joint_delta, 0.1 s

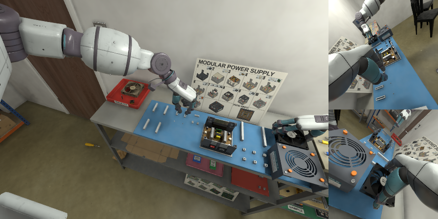R joints 48 63 -36 80 108 -75 -88, 645 -482 925, 14 5 -99, 8 100 6, 119, tips 21 -13 152, 30 128 154, 6 127 155. L joints 110 43 -115 107 117 -36 -45, 595 41 1008, 0 -4 -100, 0 100 -4, 2, tips 22 -42 153, 24 -75 155, 9 -54 93. Torso joints 541. Base. Head 14 48. Camera 141 19 1517, 64 17 -75, 25 -97 0

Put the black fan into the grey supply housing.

R524520496536511489539486t500519505i499488504m500493500 L499500500499500500499501t500500500i500500500m500500500 B500500500
